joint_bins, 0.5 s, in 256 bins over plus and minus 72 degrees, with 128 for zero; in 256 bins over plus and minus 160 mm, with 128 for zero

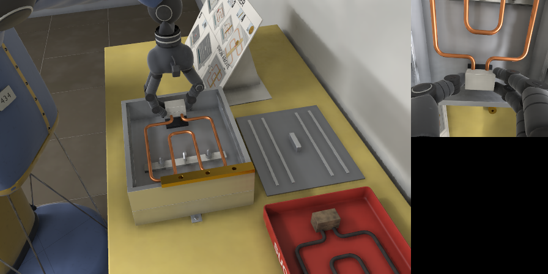R joints 134 21 -113 120 -67 33 -10, 596 -17 932, 0 -3 -100, -96 -28 1, 45, tips 0 -34 176, 15 34 178, -15 34 178. Torso joints 443. Camera 795 -887 1580, -11 75 -65, 99 10 -5

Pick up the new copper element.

126 127 126 129 129 125 129 51 128 128 128 128 128 128 128 128 128 128
